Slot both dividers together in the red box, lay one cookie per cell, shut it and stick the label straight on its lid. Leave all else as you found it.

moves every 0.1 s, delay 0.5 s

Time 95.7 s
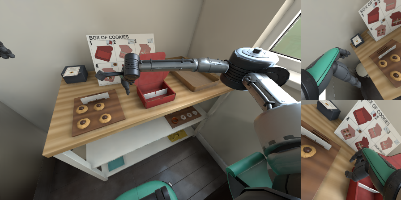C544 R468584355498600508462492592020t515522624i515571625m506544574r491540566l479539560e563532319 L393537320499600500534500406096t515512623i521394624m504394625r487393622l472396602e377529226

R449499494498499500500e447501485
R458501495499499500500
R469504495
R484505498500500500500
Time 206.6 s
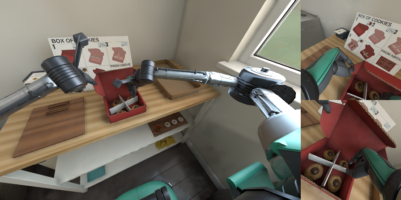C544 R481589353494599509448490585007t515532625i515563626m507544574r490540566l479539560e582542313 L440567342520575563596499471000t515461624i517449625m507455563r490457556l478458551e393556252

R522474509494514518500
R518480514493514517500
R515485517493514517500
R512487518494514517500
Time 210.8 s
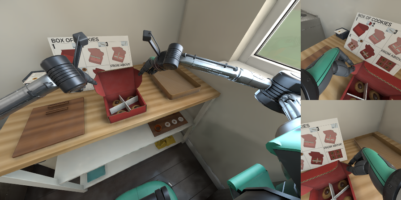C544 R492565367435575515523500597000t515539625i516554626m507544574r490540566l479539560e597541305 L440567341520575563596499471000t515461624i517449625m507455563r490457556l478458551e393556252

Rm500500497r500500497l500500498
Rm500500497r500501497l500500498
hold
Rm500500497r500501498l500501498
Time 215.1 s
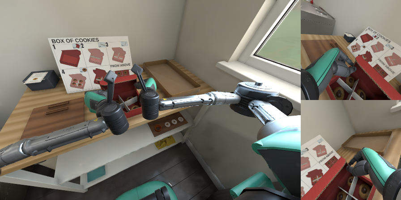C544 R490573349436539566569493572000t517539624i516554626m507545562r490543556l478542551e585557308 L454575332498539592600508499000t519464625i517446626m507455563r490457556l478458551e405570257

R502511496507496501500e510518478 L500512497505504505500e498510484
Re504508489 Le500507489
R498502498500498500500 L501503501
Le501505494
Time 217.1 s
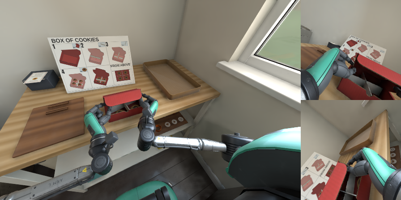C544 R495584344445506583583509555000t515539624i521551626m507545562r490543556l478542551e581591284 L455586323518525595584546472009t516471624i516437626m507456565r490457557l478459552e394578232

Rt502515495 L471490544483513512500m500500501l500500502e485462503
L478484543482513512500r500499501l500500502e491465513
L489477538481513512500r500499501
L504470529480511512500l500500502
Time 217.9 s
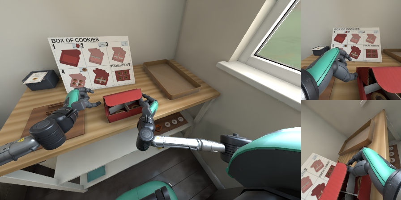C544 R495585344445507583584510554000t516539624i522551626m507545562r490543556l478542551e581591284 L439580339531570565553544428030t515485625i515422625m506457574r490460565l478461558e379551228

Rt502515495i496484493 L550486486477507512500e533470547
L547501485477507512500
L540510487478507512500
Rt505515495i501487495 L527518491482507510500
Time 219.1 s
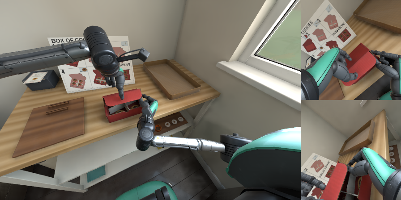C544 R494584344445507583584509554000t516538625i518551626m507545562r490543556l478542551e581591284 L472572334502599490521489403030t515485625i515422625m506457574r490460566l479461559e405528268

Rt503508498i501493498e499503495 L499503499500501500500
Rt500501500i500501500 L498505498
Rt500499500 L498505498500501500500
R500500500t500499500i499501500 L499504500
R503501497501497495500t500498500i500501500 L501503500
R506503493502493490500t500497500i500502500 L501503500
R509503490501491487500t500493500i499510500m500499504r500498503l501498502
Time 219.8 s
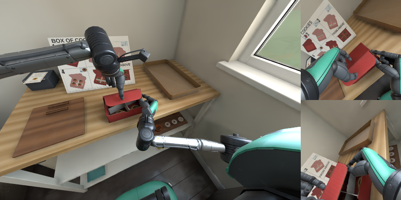C544 R494584344445507583584509554000t516538625i518551626m507545562r490543556l478542551e581592283 L472573334502599489520489403030t515485625i515422625m506457574r490460566l479461559e404528268

R512502490500489486500t500495500i499508500m500499506r500499503l500499502
R520499492499487484500t500499500i499506500m500499508r500498506l500499504
R527497495500486482500t500501499r500499505
R522496500502485482500m500501504r500500504l501498504
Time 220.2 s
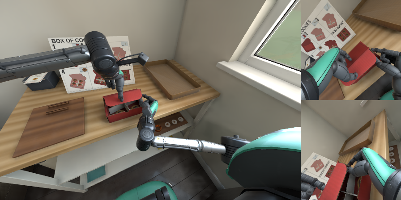C544 R495585343443509582582505557000t516535625i517553626m507545562r490543556l478542551e585590282 L472574334502599490520489403030t515485625i515422625m506457574r490460566l479461559e404529267

R511498507504484483500i499500500m500500502r500500502l501498503
R500501517506481481500t499500500m500500502r500500502l501499503 L500501500
R493504527507479478500
R488508537509477476500m500500502r500500502
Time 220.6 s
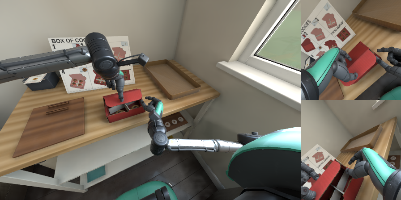C544 R501586339434523571571488570007t516531625i516562626m507543570r490541561l478541555e601577282 L472575334502599490520490403031t515485625i515422625m506457574r490460566l479461559e404529268

R484510544509476475500l500500501
R480509548509476475500
R477507548509475477500e482497525
R477504543508476480500e479492530 Li501501500
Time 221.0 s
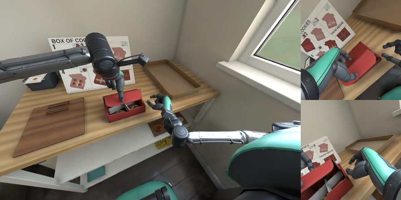C544 R504587343426538556545467583006t515532624i515562626m507544573r490541565l479539558e610562283 L472575334502599490520490403031t515485625i515422625m506457574r490460566l479461559e404529268

R478501536507478483500e477484532
R478499530506479484500
R477496524506480485500
R478495520506481486500
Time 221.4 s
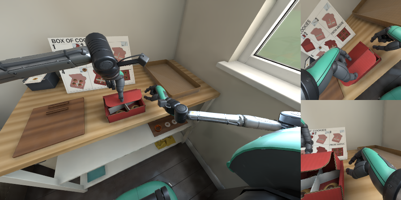C544 R497591360428559536500448585006t515532624i515562626m507544575r490541566l478539560e606559290 L471575334502599490520490403031t515485625i515422625m506457574r490460566l479461559e404529268

R477494515505480486500
R474493508505479484500
R470494498506478481500 Li500501500
R465499485507478479500
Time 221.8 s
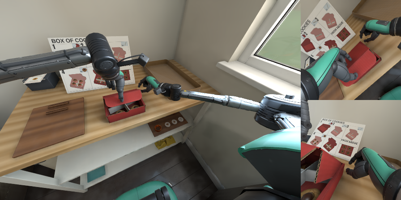C544 R488593374436574520460445573006t515532624i515562626m507544575r490541566l478539560e596549304 L472575334502599490520489403031t515485625i515422625m506457574r490460566l479461559e404529268

R468503480508480479500
R479507483507484483500
R490506489504490489500
R496504495502495494500
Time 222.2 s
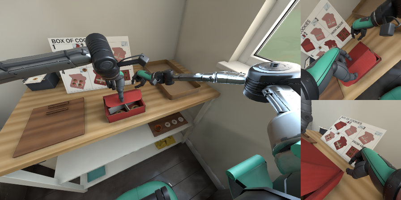C544 R478591378448585509430452553006t515532624i515562626m507544575r490541566l478539560e578530315 L471575334502599490520489403031t515485625i515422625m506457574r490460566l479461559e404529267

Li499501501
hold
hold
hold
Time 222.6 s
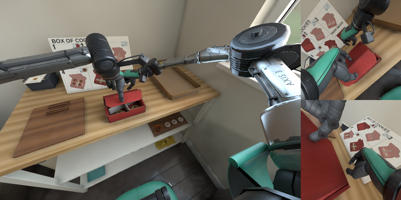C544 R468593372471595507409470527006t515532624i515562626m507544575r490541566l478539560e563518317 L472575334502599490520489403031t515485625i515422625m506457574r490460566l479461559e404529268

R503499497 L500502499506500501500t499497499i500506499
R506498494500501500500 L500503497513500502500t499494499i500508499
R506498494 L500505496518500504500t500497500i501505499
R503499495 L500506496521499505500t501493499i502509498m500500499r500500498l500500499e494502495
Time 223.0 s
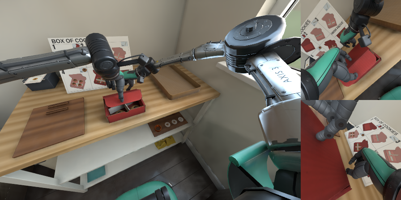C544 R467594371474596507407473524006t515532624i515562626m507544575r490541566l478539560e561517317 L472575334502599490520489403031t515485625i515422626m506457574r490460566l479461559e404529268

L501509497522500505500t501493499i501507499m500500497r500500497l500500498e495504496
Rt502499500 L501510498523500504500t501493499r500500497l500500497e496508497
L501511497523500504500t501493500i500504500m500500497r500500497e498511499
Rt503498501 L501512497523500505500i500504500r500499498l500499498e500513501
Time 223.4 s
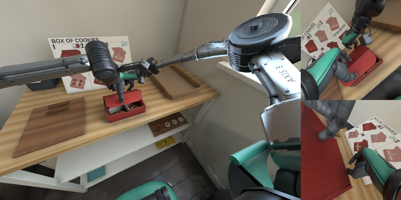C544 R469593369474596507407473525005t514532624i515562626m507544575r490541566l478539560e563516317 L472576334499600505520505402026t515483624i515426625m506457574r490460566l479461559e402530266

L502513498520500504500t502493500m500499498e504514503
L502512498516500503500r500499499e505512504
Rt503498501 L502510498512500502500t503496499
Rt504498501 L501507499508500501500m500500499r499499498l500500499
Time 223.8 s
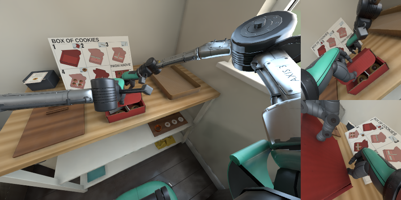C544 R469593369474596507407473525004t513533624i515562626m507544575r490541566l478539560e564516317 L472579333493593537518538409020t514479624i516432625m506457570r490460563l479461556e400532264

L500504501t502498499m500500498l500500498
Lt502499500i499500500
Rt504498500 L500501502501499501500t501499500
L500501502i500499500l501500500
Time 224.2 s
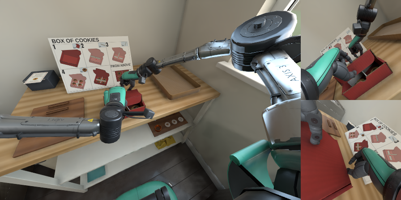C544 R469593369474596507407473525005t514533624i515562626m507544575r490541566l478539560e564516317 L473583332489581558516559421017t515477624i516433625m506456568r490459561l479459555e401537266

Rt504497500 L500501502500500500500t501499500m500500501
Ll501500501
Lt501497500i500502500
Lt501495499i500504499m500500499l500500499
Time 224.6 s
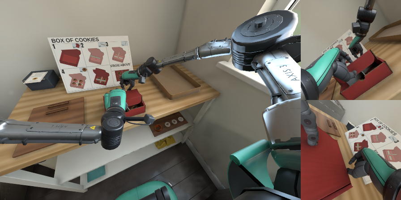C544 R469593369474596507407473525005t514533625i515562626m507544575r490541566l478539560e564515317 L473583332488579560516561423018t516478624i515433625m506456566r490458560l478459554e402538266

Rt504496501 Lt501493499i500506499r500500499l500500499
L499501501502500500500
L499503501
L500506500i501504499
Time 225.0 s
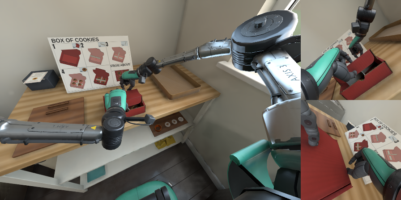C544 R469593369474596507407473525005t515533624i515562626m507544575r490541566l478539560e564515316 L473584332488579560516561422019t516478624i515432625m506456567r490458560l479459554e402538266

L500507500t501496500i501503500m500500499r500499499
L500506500497499499500t501497500i500502500
L500503501493499498500m500500501
L499500502487500495500t501497500i500501500r500501501l501500501e495493496
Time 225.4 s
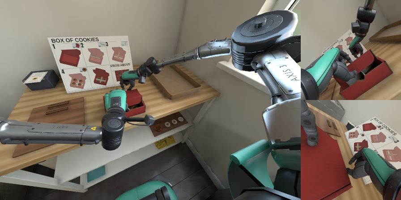C544 R469593369474596507407473525005t515532624i515562626m507544575r490541566l478539560e564515316 L473584332488578561515562423017t516477624i515433625m506456566r490458559l478459553e402539266

Rt503496501 L499498503483500493500t500498500m500500503r500501502
L499496503481500492500i501500500m500500503r500501503l500501502
L499497503481500492500t499497499m500500503l500501502
L499498503481500492500t499497499m500500503r500501502l500501502e495492496
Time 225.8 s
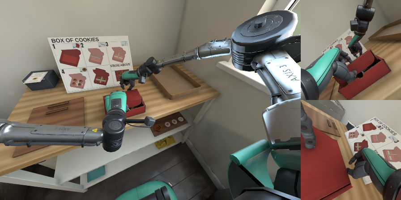C544 R469593369474596507407473525005t515532624i515562626m507544575r490541566l478539560e564516316 L473586331489581558517559421019t516478624i515433625m506456565r490458558l478459553e402540266

L499499502482500492500t499497499i499501500r500500502l501500502
L500500501485500493500t500495499i500505499r500500501l501500501
Rt503496501 L500502500488500494500t500493499i501507499m500500498r500499498l500499498
L500504500491500496500i501507499m500500497l500500498
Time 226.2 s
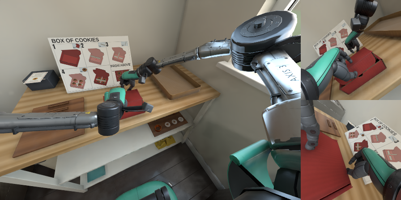C544 R469593369474596507407473525006t515532624i515562626m507544575r490541566l478539560e564516317 L473585331498593536522535409020t516480625i516432625m506456569r490459561l478460555e399537264

R500500499t502497501 L500504500494501498500m500500497r500500497l500499498
L501505499496501499500t500495499i501505499m500500497r500500497l500499498
Rt502499500 Lt500497500i500503500r500500499
Lt500498500i500502500m500500501l501500500
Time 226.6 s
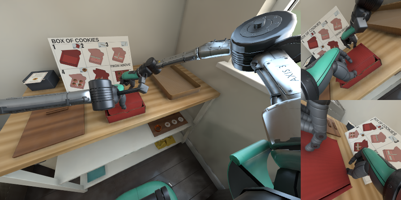C544 R469593369474596507407473525007t516531625i515562626m507544575r490541566l478539560e564516316 L473585331508599515524512404017t516477624i515432625m506456570r490459562l479460556e398535263

Rt501500500 Lt500499500i500501500r500500502l501501502
L500502500m500500503r500501503
L500505499t499500500i500500499m500500503r500501503l500501502
Rt501500500 L500508499m500500503l500500502
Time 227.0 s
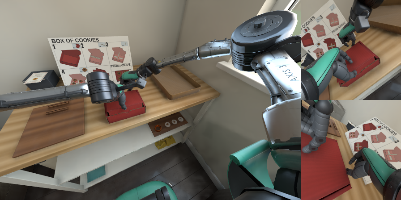C544 R469593369474596507407473525008t516530625i515562626m507544575r490541566l478539560e564516316 L473586331510599509524506403017t516477624i515434625m507456566r490459559l478459553e398536263

L501510498t500499500i500501500m500500503r500500502l500500502
L501511498t500498500
L501510499t500496499m500499500
Rt500501500 L500508499t500499500i500497500m500500502r500500502l500500502e501500501
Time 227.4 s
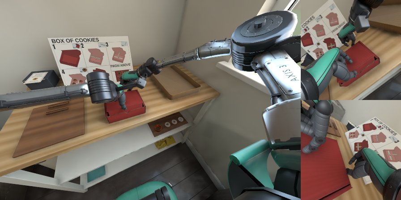C544 R469593369474596507407473525007t516531625i515562626m507544575r490541566l478539560e564516316 L473587331510599509524506403018t515478624i515433625m507457569r490459562l479460556e398536263

L500506499i500496500
Li500496501m500500502r500500502
Li500496501m500500501
L500500500i499496501
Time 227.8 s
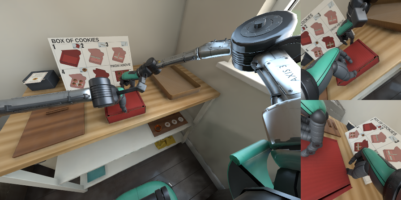C544 R469593369474596507407473525007t516531625i515562626m507544575r490541566l478539560e564516316 L474591330510599509524506403016t515476624i515433625m507457571r490459564l478460557e399538263

Rt499500500 Li499496501
hold
hold
hold
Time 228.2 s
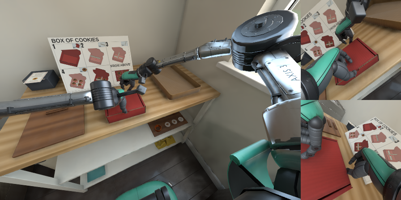C544 R469593369474596507407473525006t516532625i515562626m507544575r490541566l478539560e564515316 L474592330510599509524506403017t515476624i515430625m507457574r490459566l478460559e398537263

R500500500
L500502501
L500504502
Li500497500
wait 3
R499499502t500498500i500501500 L495493501501499501500t500503500i500495500
R498498505t500493500i499507500 L487485503502499501500t499505500i499494500
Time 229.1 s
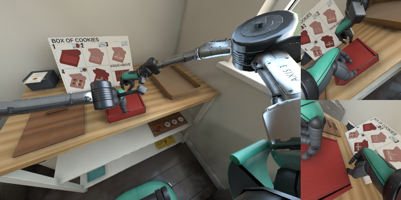C544 R469593369474596507407473525006t515532625i515562626m507544575r490541566l478539560e564516317 L474592330510599509524506403018t515476624i515430626m507457574r490459566l478460559e399538263

R498497505t500487500i499512500 L471482506503500501500i500497500
R499496503501500501500i500511500 L457485509502500501500t500502500i500501500
R500494500502500503500 L450488510502500501500e477492472
R503494498503500504500 L448491511502499502500t500499500i500502500e478493471
R505494497503500505500 L448493511503499502500e481497471
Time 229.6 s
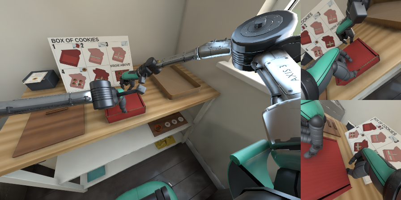C544 R469593369474596507407473525009t515530625i515564626m507544575r490541566l478539560e563516316 L471589331509599510524508403023t515479624i515425625m507457574r490459566l478460559e397536262

R506494497504501506500 L448494511505500502500e483500471
R508493496506502507500 L448496510507499502500e484501470
R509492495506502508500 L447499510508499503500
R512490494506502506500 L448499510509499504500
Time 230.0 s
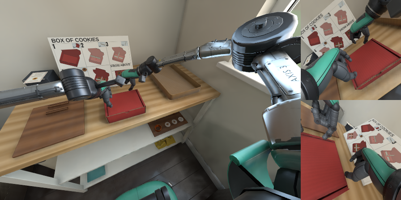C544 R469591370471595510408469524025t515519625i515575626m507544575r490541566l478539560e566516316 L452584335507599513525511404024t515481624i515426625m507457574r490459566l478460559e388534251

R515492493505503504500 L448501509510499504500
R515492493502503500500 L448501509511499504500
R516493493499502497500 L447503509512499505500
R516494494497500494500 L447503509513498505500e495505481
